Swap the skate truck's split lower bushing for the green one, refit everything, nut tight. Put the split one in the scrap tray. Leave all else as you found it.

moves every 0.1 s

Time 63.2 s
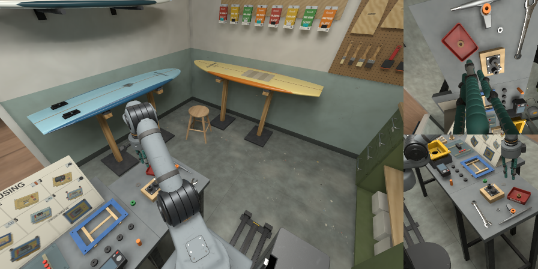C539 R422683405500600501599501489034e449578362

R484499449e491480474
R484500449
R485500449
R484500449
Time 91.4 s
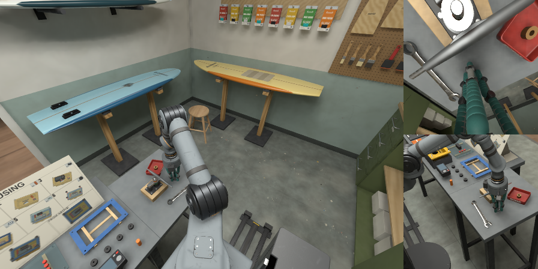C539 R460712403500600500410500543018e474588375

hold
hold
hold
hold
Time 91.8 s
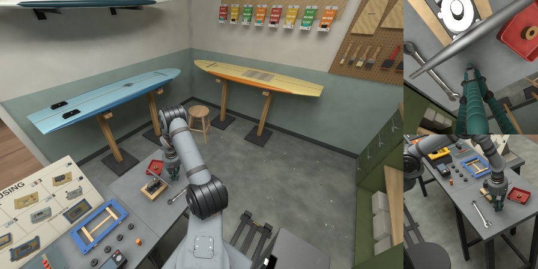C539 R460712403500600500410500543016e474588375

R500496500
R500490500
R500479500
R500466500
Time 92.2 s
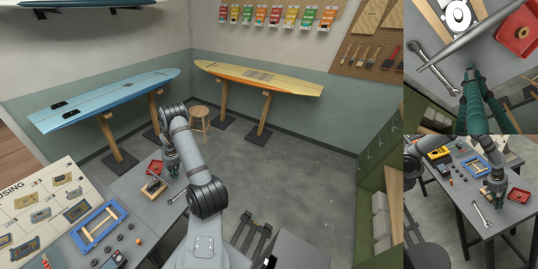C540 R460706403500600500410499543016e475584373

R497457497499499500500
R491454493499497500500
R481459487499493499500
R469469481500489499500
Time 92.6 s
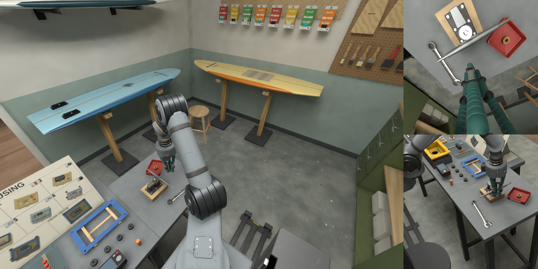C539 R454687399499600500407499536016e475572365

R462478476500486499500
R460485474499485500500
R466492478499487500500
R476501485499491500500
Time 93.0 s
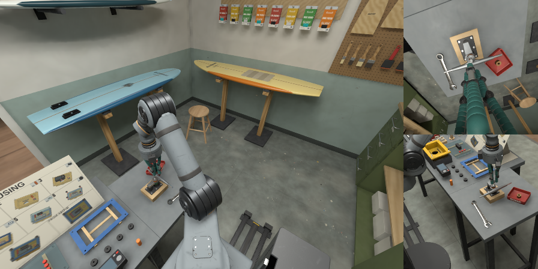C539 R439682389500600500401500517016e467567356

R486508491499495500500
R494513497500498501500
R499511500
hold
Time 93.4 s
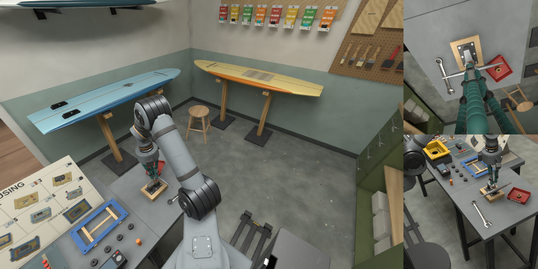C540 R436686388500600500401500514016e463570357

hold
hold
hold
R500503500
R500506500
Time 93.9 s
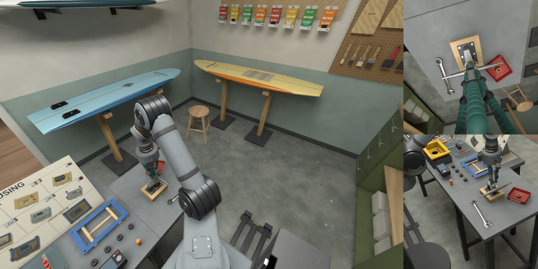C539 R436687388500600500401500514016e463570357

R499508501
R499507501
R500505500
hold
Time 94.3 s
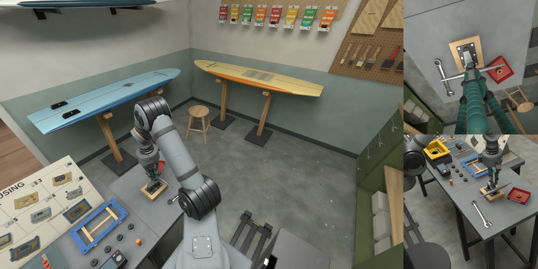C539 R436689388500600500401500514016e462571358

hold
R501501500500504500500
R501501500500509500500
R501501500500519500500
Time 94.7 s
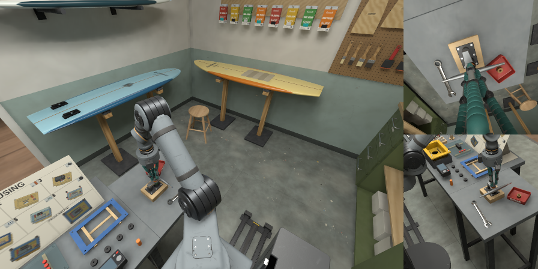C539 R436689388500600500402500520016e462571358

R501501500500529500500
R501501500500542500500
R501501500499552500500
R501501500499556500500
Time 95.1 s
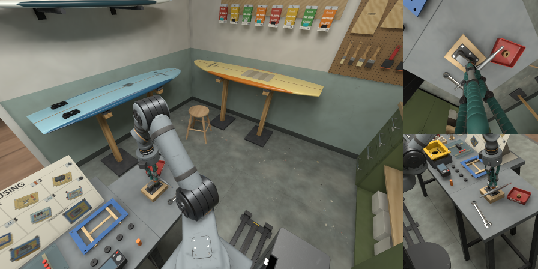C539 R436689388500600501423499564016e461571358

R501501500499557500500
R501501500499557500500
R501501500499557500500
R501501500500556500500
